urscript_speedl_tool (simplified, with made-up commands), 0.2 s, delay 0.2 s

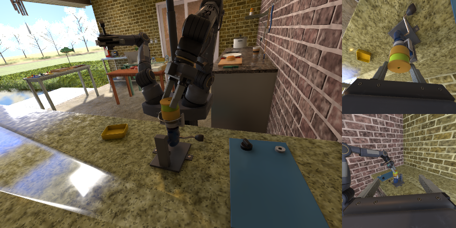R -308 -7 879, 47 9 -88, -88 -4 -48, 110. L -27 186 469, -46 87 -20, 39 0 -92, 59. Base. Camera 385, -5 45 89, 99 11 0

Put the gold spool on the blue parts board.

right: speedl(in_tool([0.000, 0.000, 0.000, 0.00, 0.00, 0.00]), a=5)
right: rq_move(0)
left: speedl(in_tool([-0.055, 0.003, -0.099, 0.00, 0.00, 0.00]), a=5)
left: rq_move(140)
set_base([0.000, 0.000, 0.00])
